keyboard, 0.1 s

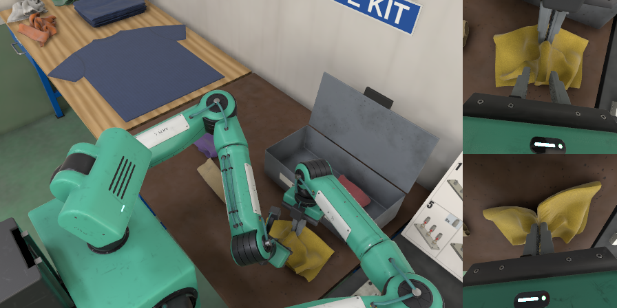R 168 944 618, -12 98 -14, 77 0 -63, 3. L 116 940 563, 43 77 48, 74 1 -67, 33. Base. Camera 1012, -1 71 70, 100 2 0

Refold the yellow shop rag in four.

R> r2 z2 L> a5 r4 s6
